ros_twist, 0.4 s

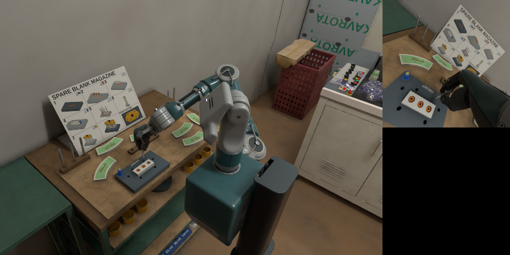R 484 -67 119, 0 0 -100, 100 -2 0, 0, tips 15 39 124, 25 56 126, 6 52 125, -10 42 58, -22 41 52. Base. Camera -206 537 936, 47 -64 -61, -78 -62 5

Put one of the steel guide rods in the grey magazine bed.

twist: {linear: {x: 0.003, y: -0.006, z: 0.063}, angular: {x: 0.00, y: 0.00, z: 0.00}}
gripper: {position: 0.003}
thumb: {thumb_x: 0.000, thumb_y: -0.004, thumb_z: 0.001}
index: {index_x: -0.001, index_y: 0.006, index_z: 0.001}
middle: {middle_x: 0.000, middle_y: 0.005, middle_z: 0.000}
ring: {ring_x: 0.000, ring_y: 0.000, ring_z: 0.000}
little: {little_x: 0.000, little_y: 0.000, little_z: 0.000}
cmd_vel: {linear: {x: 0.000, y: 0.000}, angular: {z: 0.000}}
